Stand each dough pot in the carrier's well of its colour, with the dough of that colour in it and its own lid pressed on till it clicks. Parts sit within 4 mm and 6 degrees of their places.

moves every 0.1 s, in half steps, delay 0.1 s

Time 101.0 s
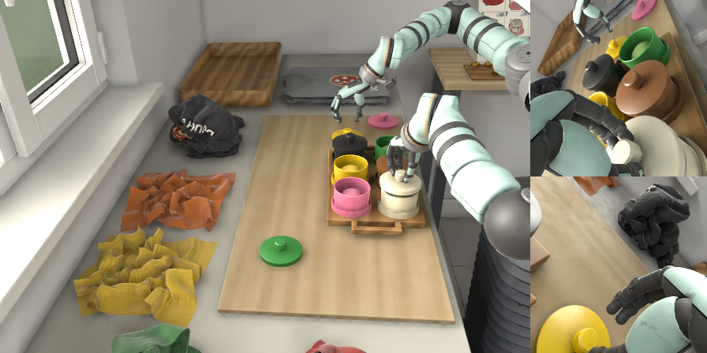C532 R551653562500600500401500512033t513516604i520562605m506562606e631601608 L566644473500600500536500407018t512476604i520446605m506445605e580603378

R502526500 L504514500
R502538500t500506500i500495500m500494500 L504518500
R502540498t500512500i500489500m500488500 L502518500
R502530498t500512500i500488500 L502516500
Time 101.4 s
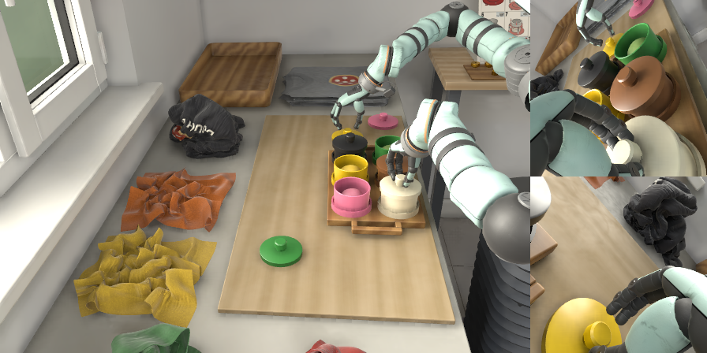C532 R551660562500600500401500512028t513519605i520560605m506559606e631603608 L566647473500600500536500407018t512476604i520446605m506445605e580605378

R502514500t500504499i500498500m500498499 L504516500
R502506500t501506498i499500499m499498498 L502522500t500496499i500502499m500501500
Rt501509497i499499498m499497497 L502526498t501500500i500499500m500500501
Rt501508498i499497499 L500528498t501501500m500499500
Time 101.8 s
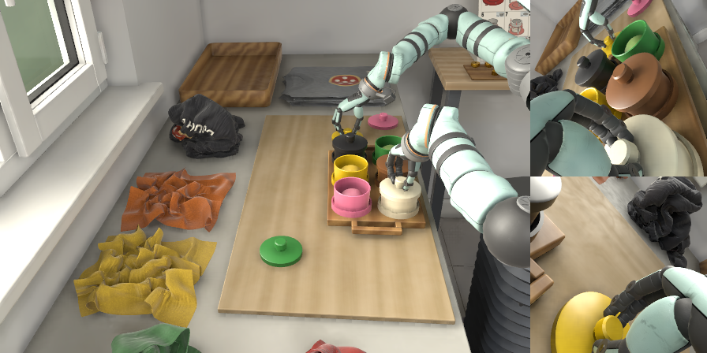C532 R551663562499600500401499512019t513524604i520556605m505555605e630604608 L566649473499600501536501407018t512476604i520446605m506445604e579607378

Rt501508498i499495499m500494498 Lt501502501i500498501m500498500
Rm500494499 Lt501503501i500496501m500497500
Lt501504501i500495501m500496500
Rt500508498m500495499 Lt501510501i500487501m500491501
Lt501513502i501486501m500489501
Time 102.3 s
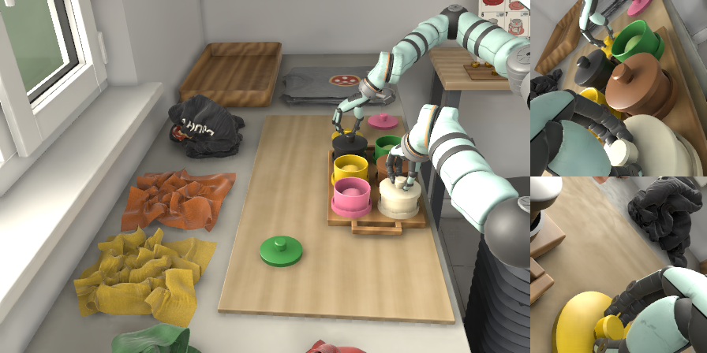C532 R551663562499600500401499512018t513524604i520555605m505555605e630605608 L566649473500600501536501407019t512476603i519446604m505443604e579607378

L500526498t502515502i501484501m500489501
Lt502517503i501483502m500489502
Lt502519503i501482502m500490502
Lt503521502i501483501m500491502
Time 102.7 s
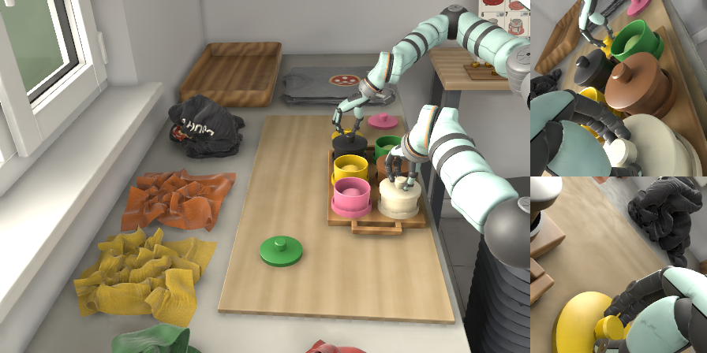C532 R551663562499600500401499512018t512524604i520555605m505555605e630605608 L566649473500600501536501407025t512477602i519441604m505437604e579607378

Lt503523502i501483501m500492502
Lt503522501
Lt502512502i500497501m500498502
Lt501500501i500502501m500500501
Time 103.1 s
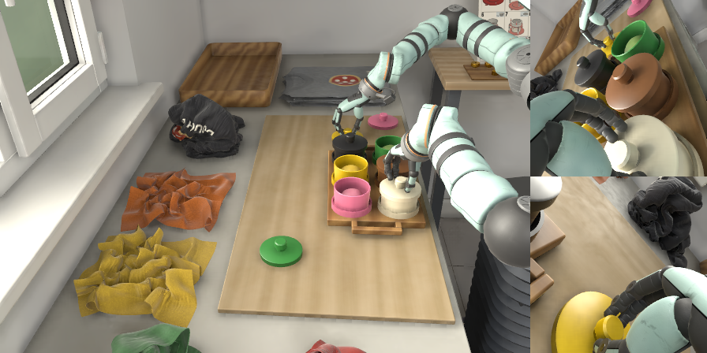C532 R551663562499600500401499512018t512524604i520555605m505555605e630605608 L566649473500600500536500407043t512486604i520428605m505431605e579607378

Lt501491500i499507500m500503500
Lt501486499i499509500m500504500
R500496500 L502524496
R500474498 L500508496t501491499i500507500m500502500
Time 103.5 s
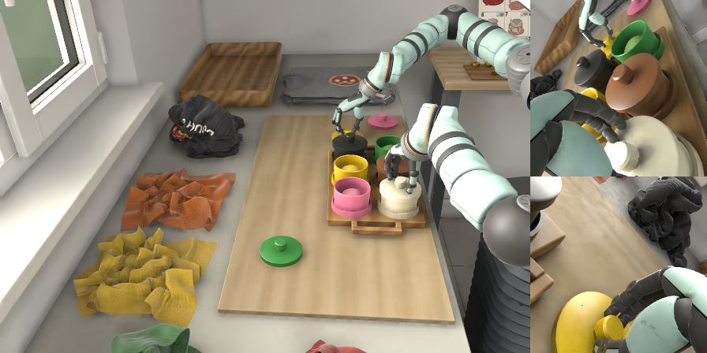C532 R551663562499600500401499512018t512524604i520555605m505555605e630605608 L566649473500600500536500407047t512489604i520427605m505432605e579607378

R499448492 L500488496t501498500i500504500m500498500
R497422478 L500466496500498502500t500505500i500502500m500496500
R499408460 L493446493500494502500t500501501i500502500m500503501
R499412440e457472477 L461448478500482500500t500499500i500505500e506484499
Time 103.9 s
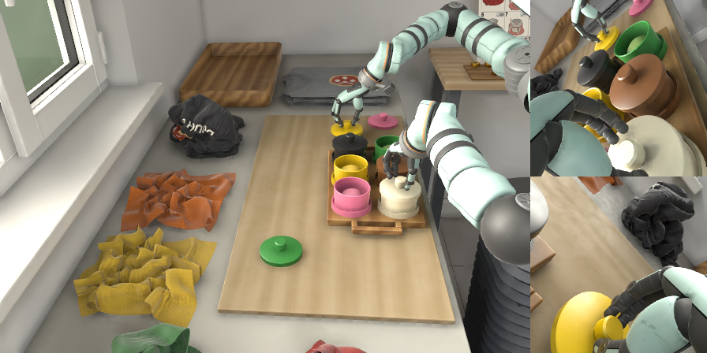C532 R550653560500600500401500512018t512524604i520555605m505555605e630602607 L565646473500600500536500407040t513485604i520432605m505432605e580605378

R495428422 L428462466500470500500e511484489
R489446409 L409482458502466500500t500499500i500502500m500501500e511484491
R487460403 L402494455500464502500t500495500i500501500m500502499e505498493
R488472397 L402502455500464502500t500501500m500501500
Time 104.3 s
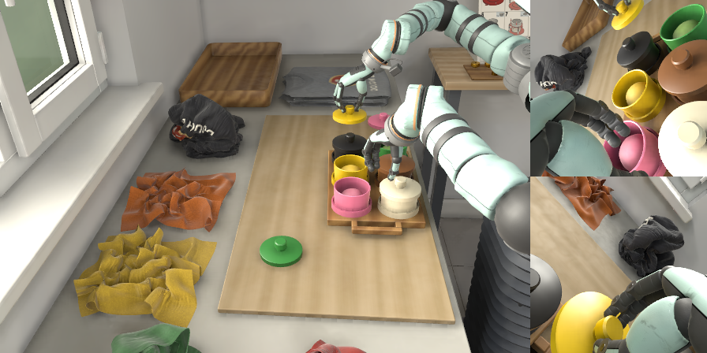C532 R549637544500600500401500512018t512524604i520555605m505555605e618596601 L552638467501600500554500416035t513484604i520436605m505437606e582600376

R492484394 L404508455500466502500t500497499i500503499m500503499
R492496394 L406512455500464502500t500501500i500502500m500501500
R490506394 L406516456500464502500
R490520400 L405522459498464502500m500499500
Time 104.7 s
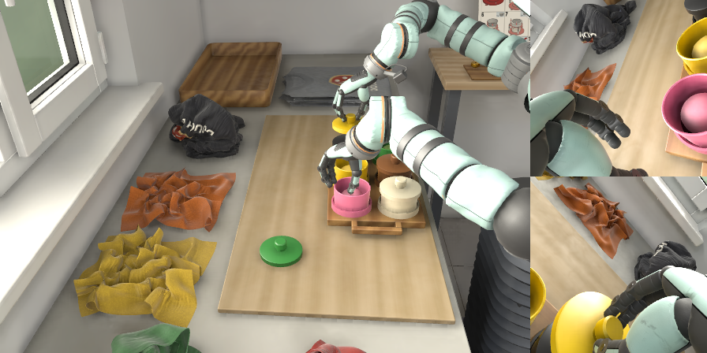C532 R546634520500600501401500512018t512524604i520555605m505555605e601592586 L530639457501600500574500433031t513482604i520438605m505439605e582602376

R492530414 L407528458498464502500
R496538444 L411536462500466502500
R499536474 L424542467500468502500
R503520492 L451544479498476502500
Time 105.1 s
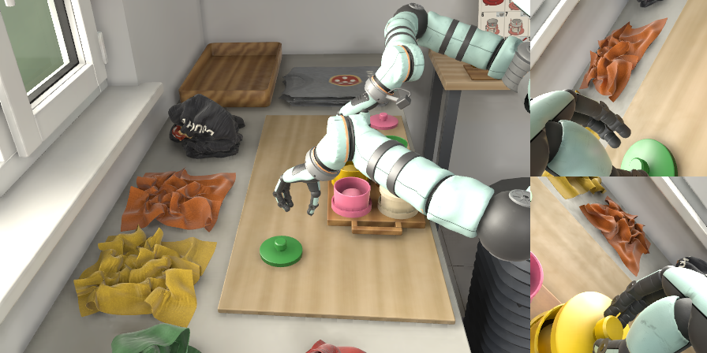C532 R544640502500600501401500512018t512524604i520555605m505555605e590593571 L509645447501600501589500455033t513483604i520438605m505438605e578606380

R504504500 L477538491498484502500
L494522499
L500504500
hold
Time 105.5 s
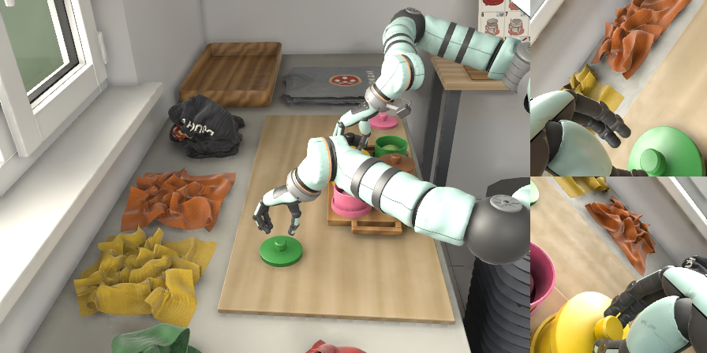C532 R544643501500600500401500512018t512524604i520555605m505555605e589595570 L501653444500600500594500467033t513483604i520438605m505438605e576610383

L502498502
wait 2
R502498502
R502498504 L504498504
hold
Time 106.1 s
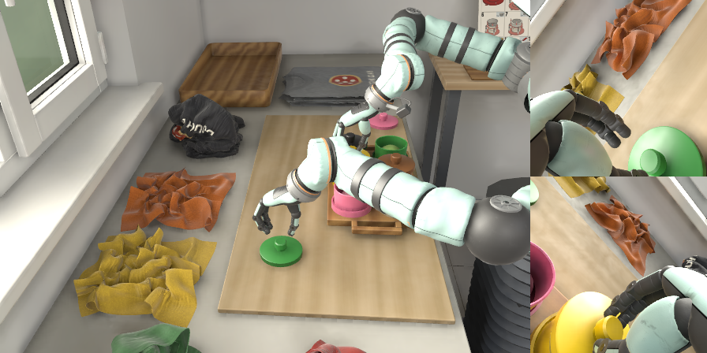C532 R544643501500600500401500512018t512524604i520555605m505555605e589595570 L501654444500600500594500467033t513483604i520438605m505438605e576610383

hold
R502500500 L502500500
R502508500 L502514502
R504518500 L502532504t500497500i500503500m500502500
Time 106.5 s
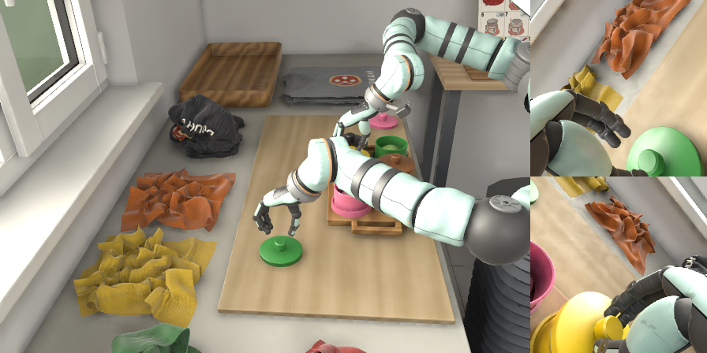C532 R544643501500600500401500512018t512524604i520555605m505555605e589595570 L501654444500600500594500467033t513483604i520438605m505438605e576610383

R504520502 L502538504t500492500i500508500m500508500
R502518502 L502534502t500488500i500512500m500511500
R502516500 L502522502t500494500i500506500m500506500e497508506
R502518502t500506498i500497499m500497499 L502508500t500496499m500501499
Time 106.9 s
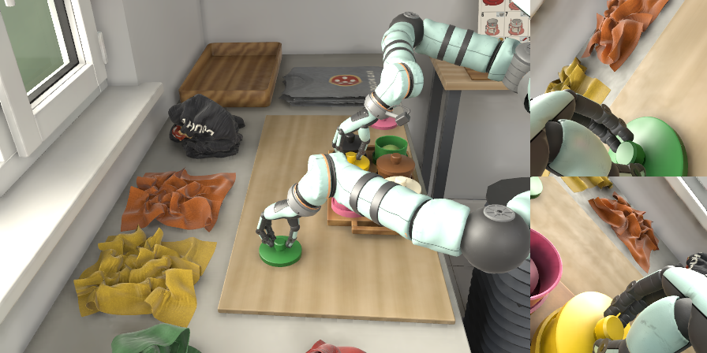C532 R544648501499600500401499512018t512524604i520555605m505554605e589598571 L501663445500600500594500467019t513476605i520445606m505445605e575614383

R502524502t500502500i500499500m500499500 L502504500t501492497i499502498m500501498
R502526500t500499500i500501500m500501500 Li499503498m500502498
R502526500t500498500m500502500 Lt501491498i499505499m500505499
Rt500497500i500502500m500502500 Li499506499
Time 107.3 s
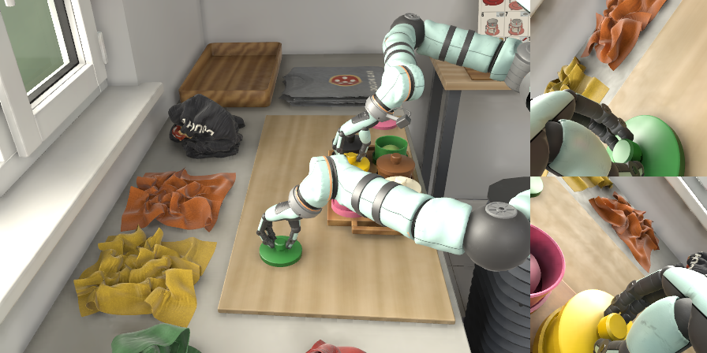C532 R544649501499600500401499512018t512525603i520556605m505555605e588599571 L502663445500600500594500467018t513475604i520445605m505444604e575613384

Rt500496501i500503501m500503501
Rt501492502i500507501m500508501
Rt501487502i500511501m500511501
Rt501485502i500513501m500513501
Rt501483502i500515501m501511501
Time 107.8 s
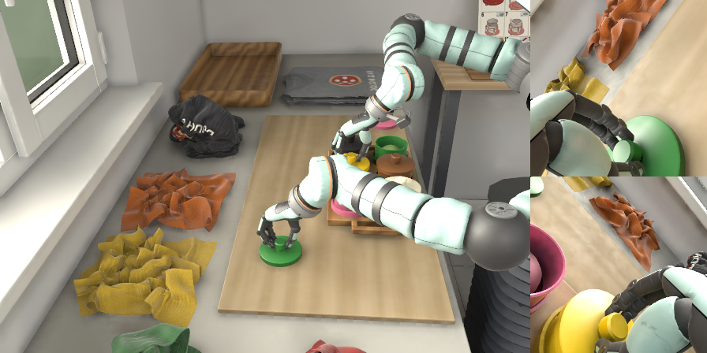C532 R544649501499600500401499512021t512525603i519557604m505559604e588599571 L502663445500600500594500467017t513475604i520445605m505444605e575614384

Rt502481502i501515501m501510501
Rt502479502i501515501
Rt502479502i501512501m500506502
Rt502480501m500503501
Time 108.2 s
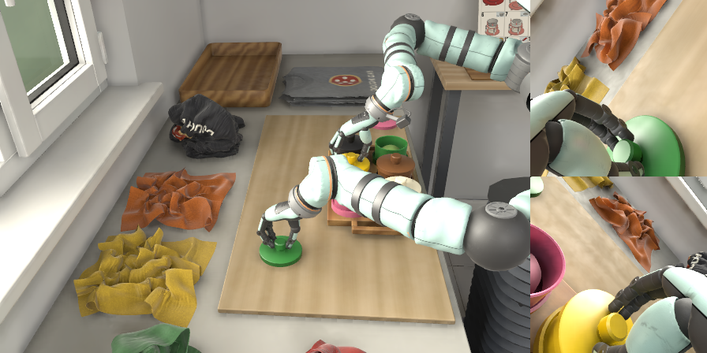C532 R544649501499600500401499512035t512519603i520566605m506568604e588599571 L502663445500600500594500467017t513475604i520445605m505445605e575614384

Rt501490501i500501500m500501501 L500502500
Rt501498501i500497500m500497501
Rt500503500i500496500m500496500
Ri500495500
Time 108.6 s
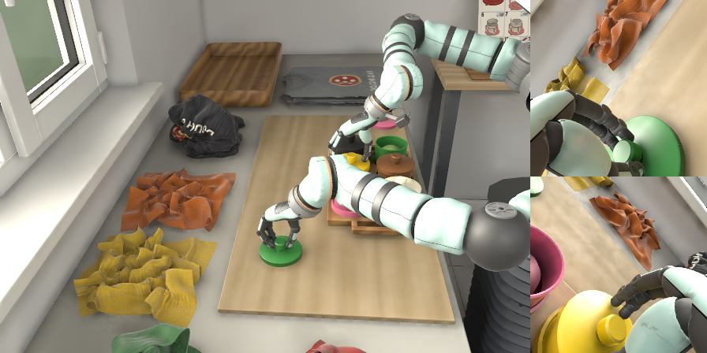C532 R544649501500600500401500512048t512510604i520573605m506569605e588599571 L501663445500600500594500467017t513475604i520446605m505445605e575614384

Ri500495500
R502516502t500499500i500497500m500501500 L502492502
R502498502m500502501 L504470504500498500500
R504478502t500499501i499497500 L514444517500496500500
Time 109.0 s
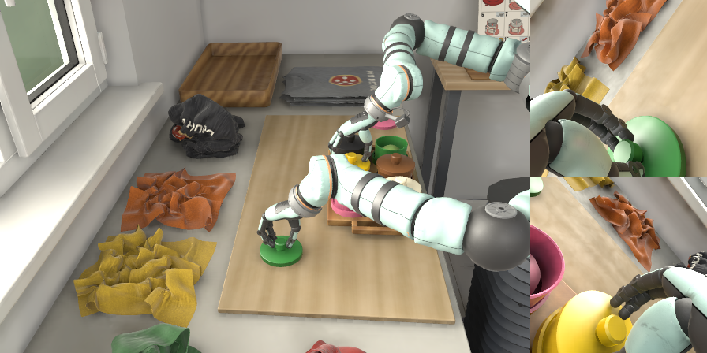C532 R544649501500600500401500512048t513509604i520571605m506568605e588599571 L502662445500600500594500467018t513475604i520446605m505445605e575613384

R506456501i499497500 L534426536500496500500
R514446518500498500500t500505500i500495500m500495500 L555426554500496500500
R528454553500496500500t500504500i500495500 L564440565500494500500
R535466578500494500500t500504500i500495500m500494500 L567454575500494500500
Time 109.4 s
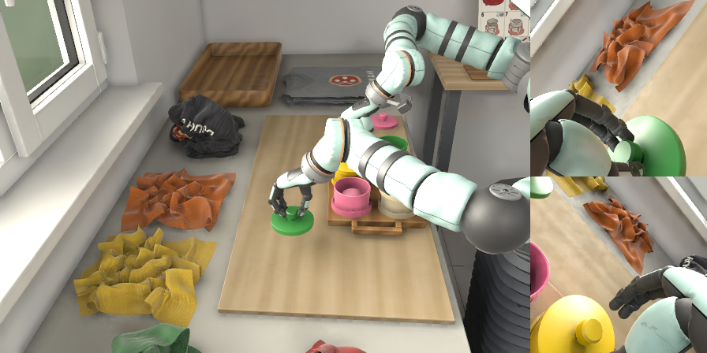C532 R546640504500600500401500510044t513511605i520567605m506568606e590594572 L510648454500600500596501470018t513476604i520446605m505445605e575606384

R539482592500494500500t500504500i500496500m500496500 L568464579500494500500
R541494594500494500500t500502500i500499500m500499500 L570472579500494498500
R541498594500494498500t500506499i500497500m500497499 L571476578500494498500
R543500594502494498500t500502500i500499500m500499500 L573478576500494500500
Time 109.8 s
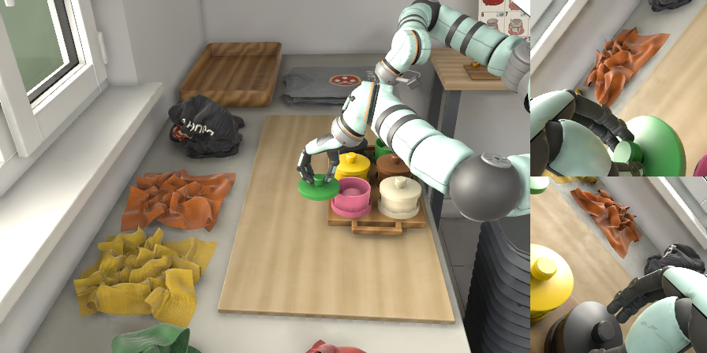C532 R554637524499600500400499506036t513514605i520563605m506564606e605593590 L525640471500600500597500475018t513476604i520446605m505445605e573599392

R545504593502492500500t500503500i500498500m500497500 L573482576500494500500
R543508594500492500500t500500501i500501500m499500500 L573484578500494498500
R541510594500494498500t500499500 L573488578500496498500
R541512592502494498500t500499500i500501500m500501500 L573492578500496500500
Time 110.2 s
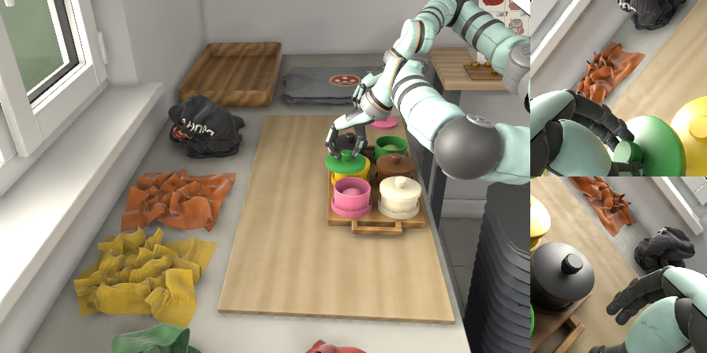C532 R563639545499600500400499500032t513517605i520562605m505561605e628595605 L541637489500600500598500480018t513476604i520446605m505445605e570591407

R541512590502494500500 L571496576500494500500
R541516590500494500500 L571496576502494500500
R540520588500494498500 L573500576502494500500
R540524586502494498500 L573508574500494500500
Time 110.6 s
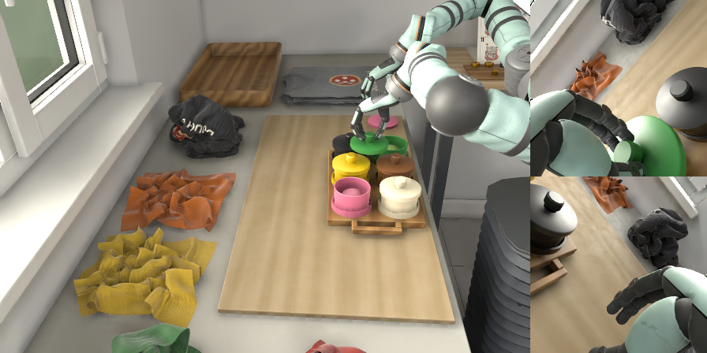C532 R572642566500600499400500495034t513516605i520562605m505562605e655591609 L557636506499600500599501484018t513476604i520446605m505445605e572583426

R538532582502494500500 L569514573500494498500
R532536567500494500500e543496489 L557522560
R519536540502496500500 L537530538502498500500
R508528517502496500500 L518526516
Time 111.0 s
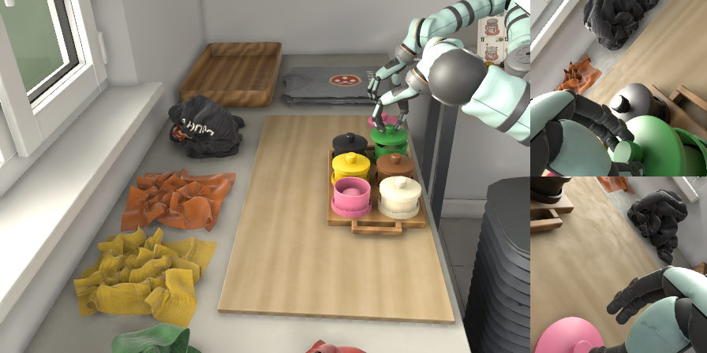C532 R580650583500600499400499491034t513516605i520562605m505562605e671588605 L571641521500600499599500488018t513476604i520446605m505445605e577580446

R502512504 L506512503
hold
R504496496
hold
